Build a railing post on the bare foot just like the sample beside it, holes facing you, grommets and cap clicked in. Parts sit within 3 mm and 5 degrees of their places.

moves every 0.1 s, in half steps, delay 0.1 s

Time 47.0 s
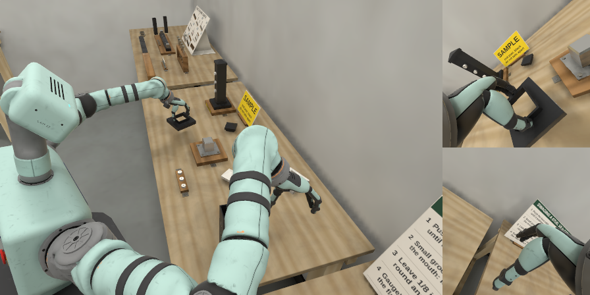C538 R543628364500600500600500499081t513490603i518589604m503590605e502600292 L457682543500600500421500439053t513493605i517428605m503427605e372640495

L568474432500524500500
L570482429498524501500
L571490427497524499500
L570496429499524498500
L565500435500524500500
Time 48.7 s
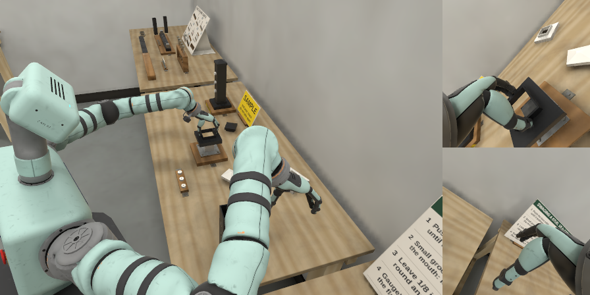C538 R544628364500600500600500499081t513490603i518589604m503590605e502600292 L488682513500600500404500471053t513493605i517428605m503427605e394644490

hold
L497514499
L498534501500502500500
L496544501
L496544499
L497534499
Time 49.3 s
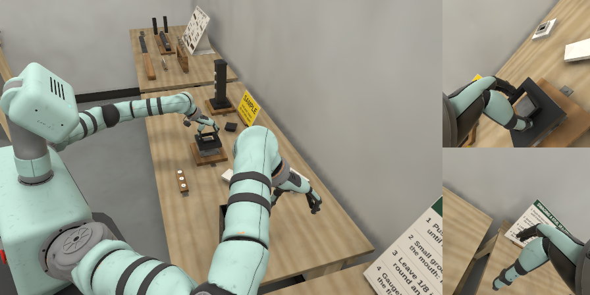C538 R544628364500600500600500499081t513490603i518589604m503590605e502600292 L488689513500600500404500472053t513493605i517428605m503427605e395647489

L497526499
L497520499
L497514499
L497506499
hold
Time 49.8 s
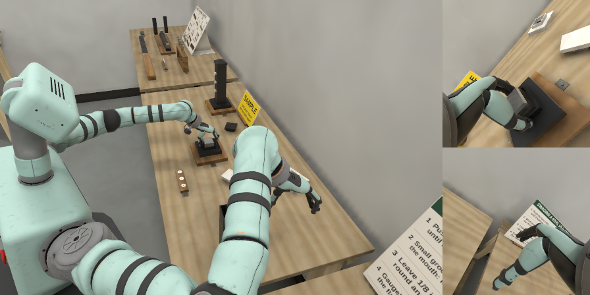C538 R543628364500600500600500499081t513490603i518589604m503590605e502600292 L488697513500600500404500472053t513493605i517428605m503427605e395651487

hold
hold
L497498499
hold
L497500499
L497500499t500483498i500511499m500506499
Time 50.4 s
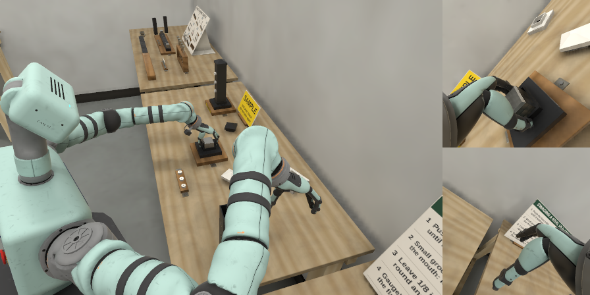C538 R544628364500600500600500499081t513490603i518589604m503590605e502600292 L488698513500600500404500472053t513493605i517428605m503427605e395652487

Lt500494500i500504500m500502500
Lt500501500i500499500m500499500
Lt500501500i500499500m500499500
Lt500502500i500498500m500498500
Lt500502500i500498500m500498500
Lt500506500i500494500m500494500
Lt500508500i500493500m500492500
Li500494500m500494500
hold
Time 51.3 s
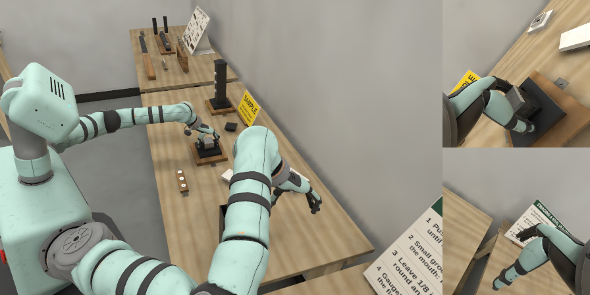C538 R543628364500600500600500499081t513490603i518589604m503590605e502600292 L488699513500600500404500472067t513500605i517421605m503420605e395652487

hold
hold
L497472499
L498444494t500498500i500503500m500502500
L501426477i500502500m500501500e501462510
L505420456498500501500t500490501i500506501m500503500
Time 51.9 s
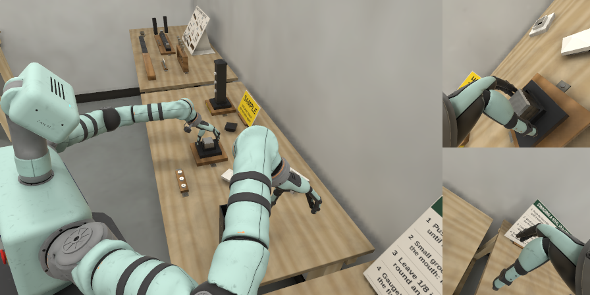C538 R544628364500600500600500499081t513490603i518589604m503590605e502600292 L489693513500600500404500472073t513503605i517418605m503418605e395649488

L508428432494500500500t500499500i500501500m500501500
L512442412491500499500t500492501i500506501m500503500
L514448405493502498500t500503499i500498499m500501500
L515448403493502498500
L514448401491502497500m500499500
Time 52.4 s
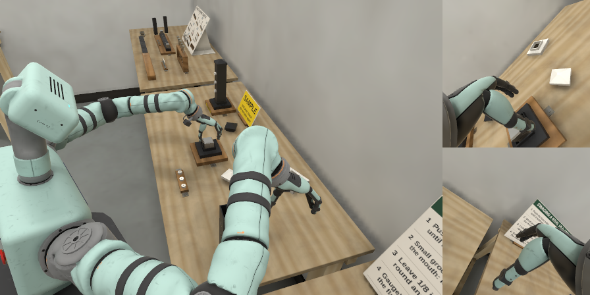C538 R543628364500600500600500499081t513490603i518589604m503590605e502600292 L492676494501600496404500472061t513496605i517424606m503421605e395641490

L514450401491502497500
L514454401491502499500
L514456401491502499500
L514458401491502499500
L514460401491502499500
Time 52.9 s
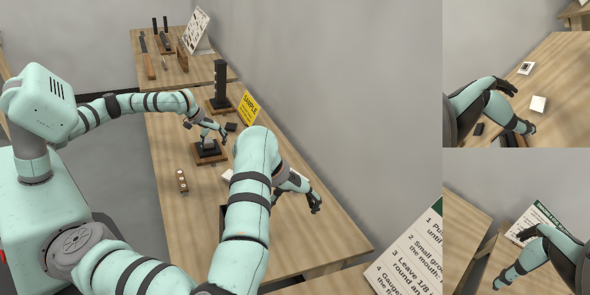C538 R544628364500600500600500499081t513490603i518589604m503590605e502600292 L496663466503599488404500473068t512501604i517420605m503420605e403635487

L514462399491502497500
L514464399492502496500
L513466397493502498500
L513470397491502499500
L515472396491502497500
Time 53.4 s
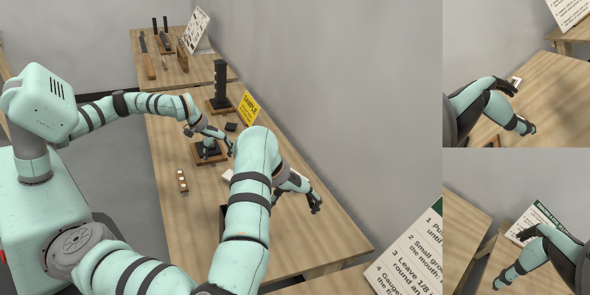C538 R544628364500600500600500499081t513490603i518589604m503590605e502600292 L501654438505598481403500475068t512501604i517420605m503420605e415629480

L515474396491502497500
L513478397493502498500
L513480395493502498500
L515482395491500497500
L515484396491500497500
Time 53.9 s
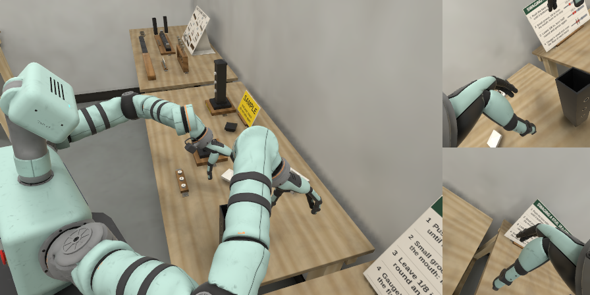C538 R544628364500600500600500499081t513490603i518589604m503590605e502600293 L506648409506596474403499476068t512501604i517420605m503420605e428623466

L513486401492502496500
L511488410492502496500
L507502437
L502516466497500497500
L498512488
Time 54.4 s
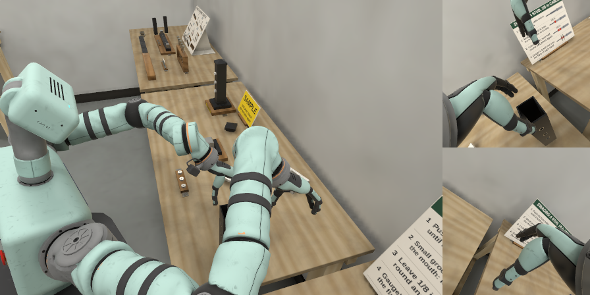C538 R544628364500600500600500499081t513490603i518589604m503590605e502600293 L510646384507594468403499477068t512501604i517420605m503420605e438620450

L497502499
hold
hold
L496516499
L494534502
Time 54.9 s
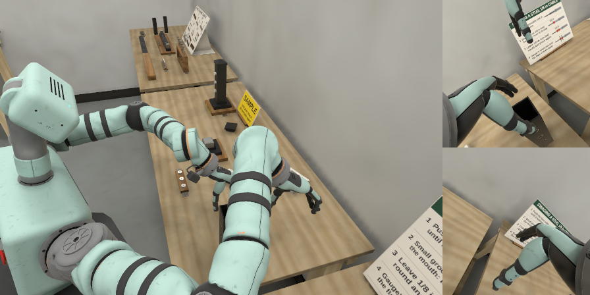C538 R544628364500600500600500499081t513490603i518589604m503590605e502600293 L510648382508594467403500477068t512501604i517420605m503420605e438622449

L494538502
L496534501t500497500i500504500m500503500
L498530501t500491500i500510500m500508500
L496526501t500487500i500513500m500512500
L496514499t500488500i500511500m500512500
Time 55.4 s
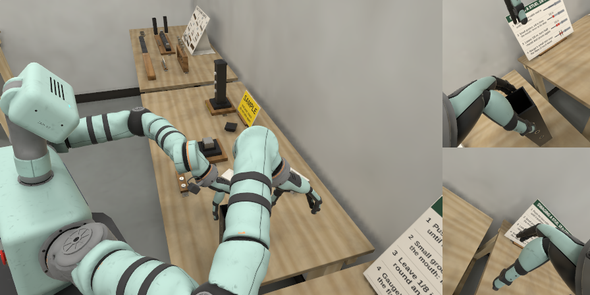C538 R544628364500600500600500499081t513490603i518589604m503590605e502600293 L510658382508594467403500477062t513498604i517424605m503423605e438628450

Lt500496500i500506500m500505500
Lt501500500i500501500m500500499
Lt501489499i500506500m500502499
Lt501478497i500513499m500506499
Lt502471494i500518497m500509498
Lt502473494
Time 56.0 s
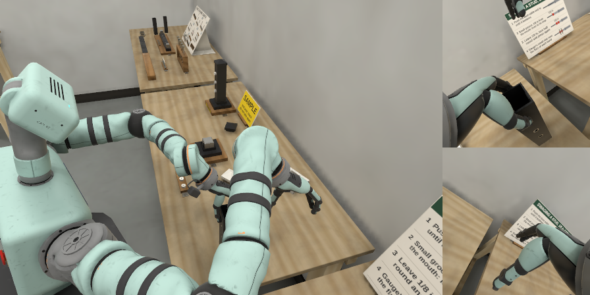C538 R544628364500600500600500499081t513490603i518589604m503590605e502600293 L510660382508594467403500477045t513489604i518432605m503431605e438630450

Lt502472493i499520496m501511498
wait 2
L496492501
L497486505
L496478514
L491470526
L488460542
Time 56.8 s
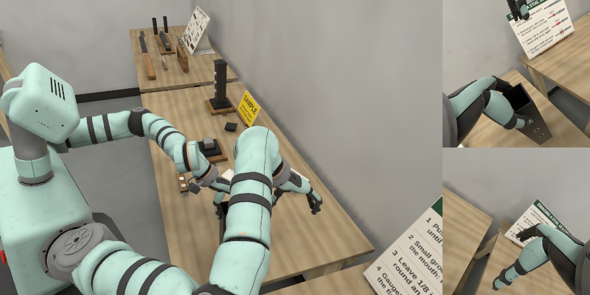C538 R544628364500600500600500499081t513490603i518589604m503590605e502600293 L510658384508594467403500477044t512489605i517432605m504432605e437629451

L487456557
L483458573
L483460585500498500500
L482460594
L481462598
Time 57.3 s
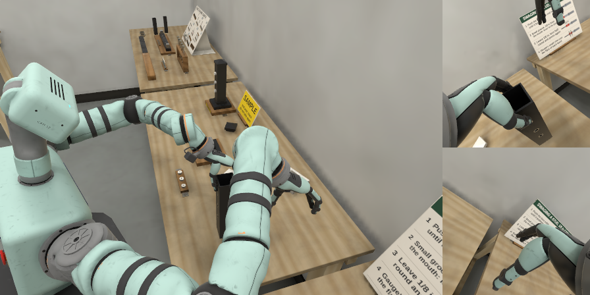C538 R544628364500600500600500499081t513490603i518589604m503590605e502600293 L507648403509594467403501476044t512489605i517432605m504432605e431625463

L480464601501498502500
L480466601
L480468601500498500500
L480472601500498500500
L480474603
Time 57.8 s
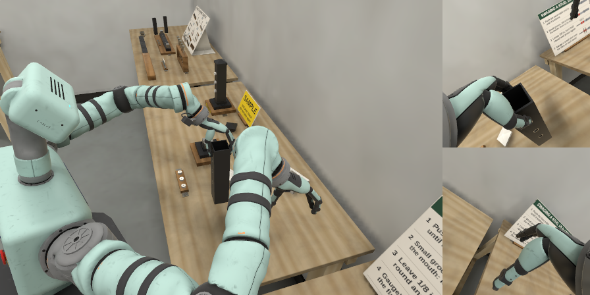C538 R544628364500600500600500499081t513490603i518589604m503590605e502600292 L502640431509594467403500475044t512489604i517432605m504432605e418623477

L480476603500498500500
L480478601
L479482603500498500500
L479484603e472510517
L480488603502498499500e479512513
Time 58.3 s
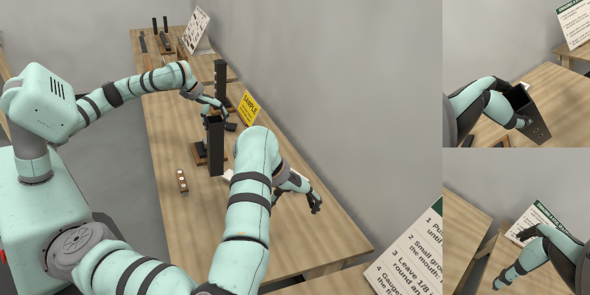C538 R544628364500600500600500499081t513490603i518589604m503590605e502600292 L497635459509594467404500473044t512489604i517432605m504432605e406623486

L480490603503496501500
L479492603
L478494602500498500500
L480496601
L481500598502498499500
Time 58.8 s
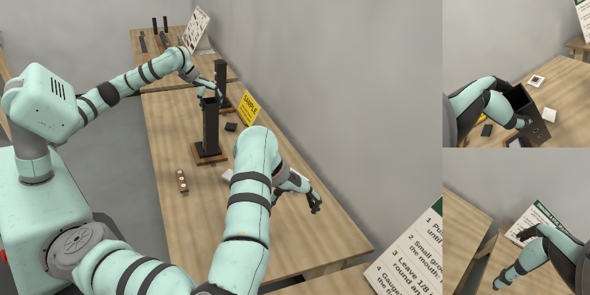C538 R544628364500600500600500499081t513490603i518589604m503590605e502600292 L493634488509594467404500472044t512489604i517432605m504432605e400625489

L483502590
L485506576502498499500
L486508561
L489506544502498499500
L493506525
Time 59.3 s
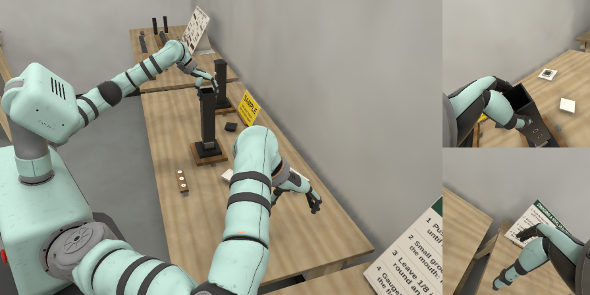C538 R544628364500600500600500499081t513490603i518589604m503590605e502600292 L489637510510594467404500471044t512489604i517432605m504432605e401624488

L495504512
L497502503
hold
hold
hold
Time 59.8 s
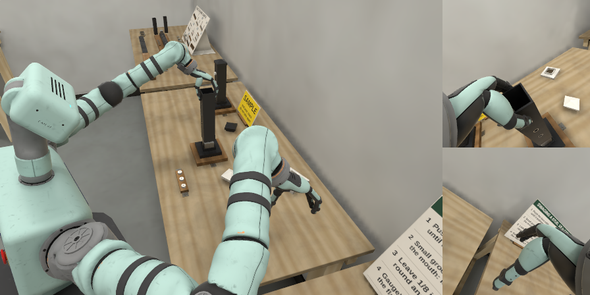C538 R544628364500600500600500499081t513490603i518589604m503590605e502600292 L489639513510594468405500470044t512489604i517432605m504432605e402624488

L496494499
hold
L495496497t504472493m499510498
hold
L495500497500498500500
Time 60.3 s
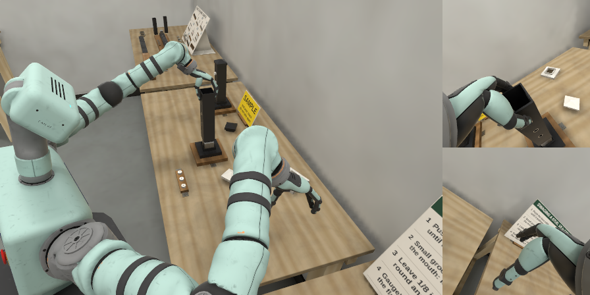C538 R544628364500600500600500499081t513490603i518589604m503590605e502600292 L489639513510594468405500470044t513489605i517432605m503432605e402624488

L495502497
L497508497
L497512499
L497516499501500502500t501472493i501520496
L497520497
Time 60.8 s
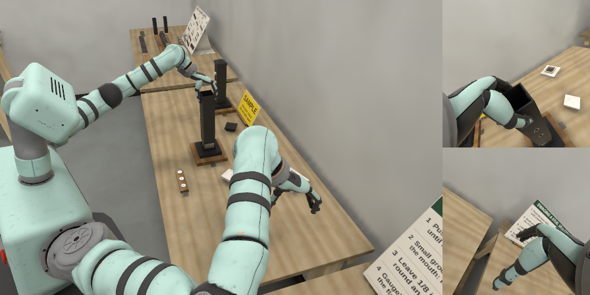C538 R543628364500600500600500499081t513490603i518589604m503590605e502600292 L489642513510594468405500469044t514489605i517432605m502432605e401626488

L497522497501500502500
L497516499501500502500
L497510497501500502500
L497504497
L496500499
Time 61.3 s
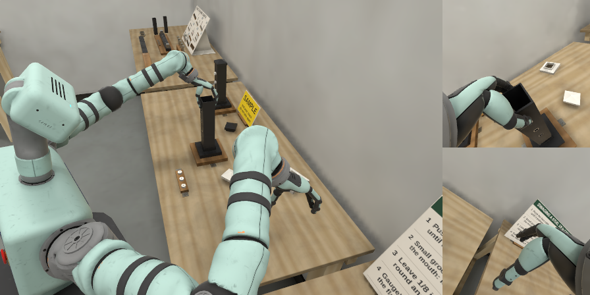C538 R544628364500600500600500499081t513490603i518589604m503590605e502600292 L489648513508595469405498469044t512489605i518432605m503432605e400629489

hold
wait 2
L497494497
hold
L496494495
hold
